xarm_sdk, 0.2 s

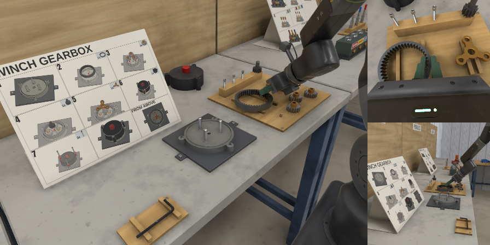R 465 -311 32, 72 -12 -68, -17 -98 -1, 11. Camera 85 465 464, 59 -59 -55, -73 -68 -6
arm.set_servo_cartesian([464.9, -311.0, 32.1, -179.5, -47.2, -10.5])
arm.set_gripper_position(81)

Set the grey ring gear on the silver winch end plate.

arm.set_servo_cartesian([464.8, -311.1, 32.1, -179.4, -47.1, -10.5])
arm.set_gripper_position(0)
